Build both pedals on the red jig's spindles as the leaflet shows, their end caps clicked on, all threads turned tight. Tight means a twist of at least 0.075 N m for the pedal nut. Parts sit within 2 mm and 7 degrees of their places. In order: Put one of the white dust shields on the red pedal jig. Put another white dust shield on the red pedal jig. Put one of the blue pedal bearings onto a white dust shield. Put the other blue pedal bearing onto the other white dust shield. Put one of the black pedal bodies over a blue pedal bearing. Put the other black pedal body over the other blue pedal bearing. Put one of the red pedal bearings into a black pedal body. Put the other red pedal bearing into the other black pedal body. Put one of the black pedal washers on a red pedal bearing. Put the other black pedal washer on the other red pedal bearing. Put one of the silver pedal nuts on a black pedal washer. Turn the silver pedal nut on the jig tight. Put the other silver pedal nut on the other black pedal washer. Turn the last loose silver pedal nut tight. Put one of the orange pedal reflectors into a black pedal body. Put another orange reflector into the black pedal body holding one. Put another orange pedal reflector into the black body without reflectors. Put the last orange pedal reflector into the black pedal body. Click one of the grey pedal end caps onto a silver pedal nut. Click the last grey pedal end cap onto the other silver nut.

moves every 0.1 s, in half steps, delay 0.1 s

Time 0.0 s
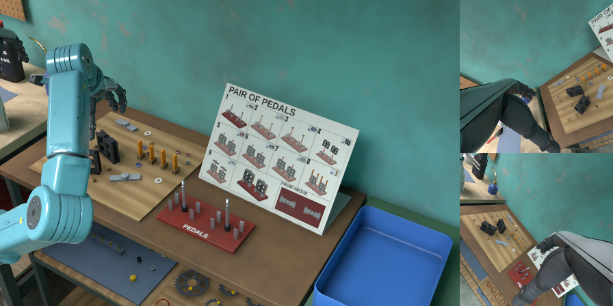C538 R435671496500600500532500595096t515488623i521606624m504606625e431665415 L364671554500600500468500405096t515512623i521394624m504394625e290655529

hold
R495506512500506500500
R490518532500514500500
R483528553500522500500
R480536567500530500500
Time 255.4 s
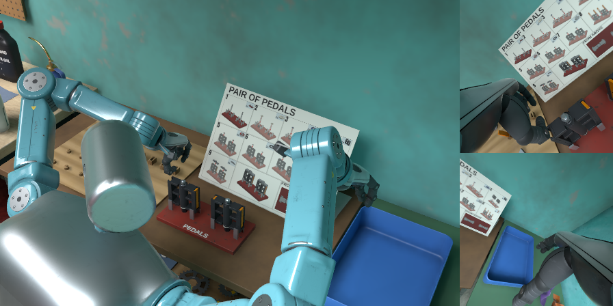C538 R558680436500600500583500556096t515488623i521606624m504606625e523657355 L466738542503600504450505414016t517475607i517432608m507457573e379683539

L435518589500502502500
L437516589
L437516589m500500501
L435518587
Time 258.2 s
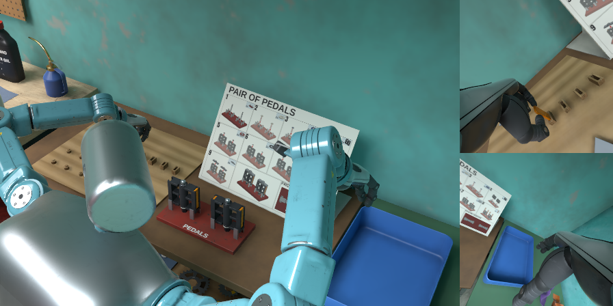C538 R557680436500600500583500556096t515488623i521606624m504606625e523657355 L434755587502600504449505414009t518471607i518436608m506457574e354704534

Li500505500
Lt500498500i500505500
Lt500497500i501506500
Lt500500499i500502499
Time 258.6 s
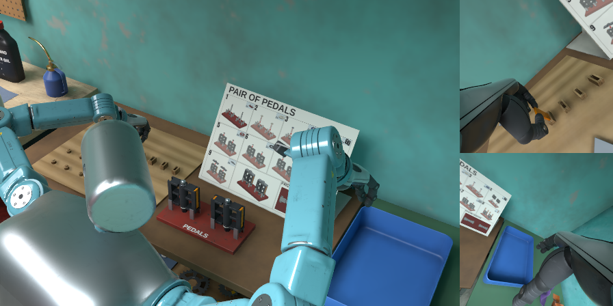C538 R557680436500600500583500556096t515488623i521606624m504606625e523657355 L434755587502600504449505414005t518469607i518440609m506457574e354704534

Lt500498498i500503498m500500498
Li501503497m500500497
L498490500t501495498i501504498
L498472500m500500497
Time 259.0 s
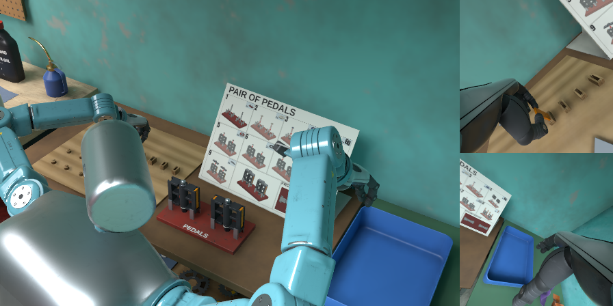C538 R557680436500600500583500556096t515488623i521606624m504606625e523657355 L434755587502600504449504414005t518468606i518441608m506457572e353704534

L502452496500502500500m500500497
L505434490t500497499m500500497
L516434471m500500497
L531450440
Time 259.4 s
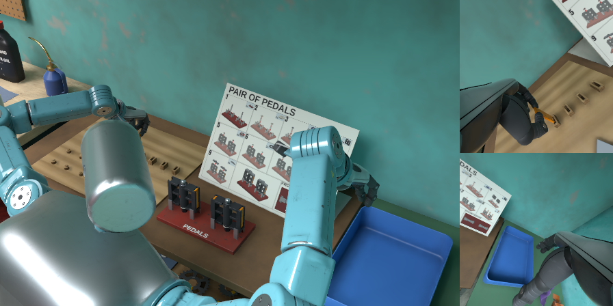C538 R557680436500600500583500556096t515488623i521606624m504606625e523657355 L434744586503600504448505415004t518468606i518441608m506457569e354702533

L545466416m500500497
L549472409
L549474409
L549474409m500499498e537456510
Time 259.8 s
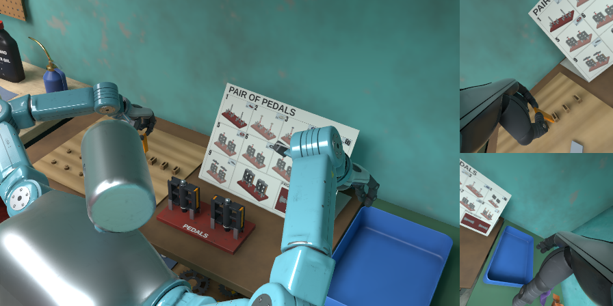C538 R557680436500600500583500556096t515488623i521606624m504606625e523657355 L443737569502600504448505415004t518468607i518441608m506457566e358697535

L549474407
L549474407
L547474408
L547474410
